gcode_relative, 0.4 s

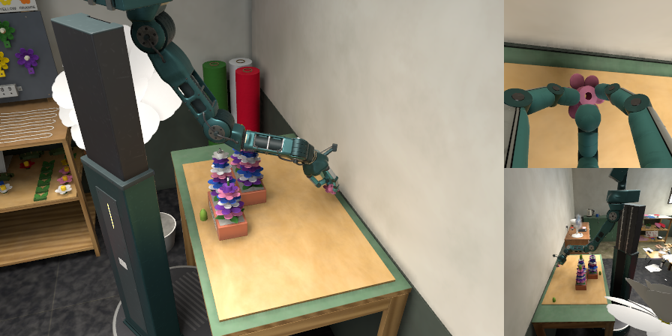R 461 -405 844, 31 -42 -85, -83 -56 -3, 23, tips 0 -20 142, 16 9 156, 19 -11 99. Base. Camera -621 -1025 1731, 61 57 -55, 67 -74 -1

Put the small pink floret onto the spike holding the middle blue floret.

G91 G1 X-13.6 Y11.6 Z50.1 A-0.5 B-0.2 C11.6 S8.2
